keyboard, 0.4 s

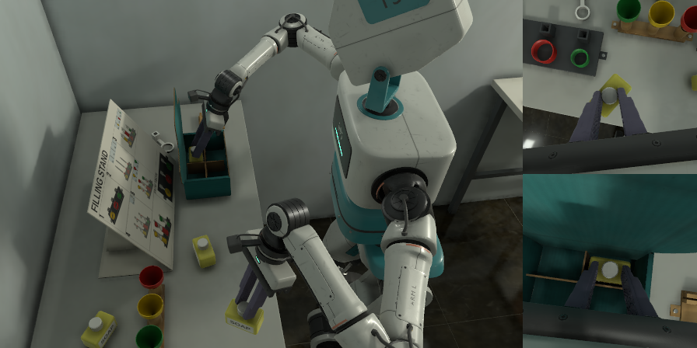R -204 974 1071, -43 90 -7, -15 0 99, 40. L -31 872 471, -30 94 -16, -45 0 89, 27. Base. Camera 1041, 0 71 70, 100 0 0

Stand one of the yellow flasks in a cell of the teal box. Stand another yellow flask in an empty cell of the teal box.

R> d1 r23 s3 q1 L> x6
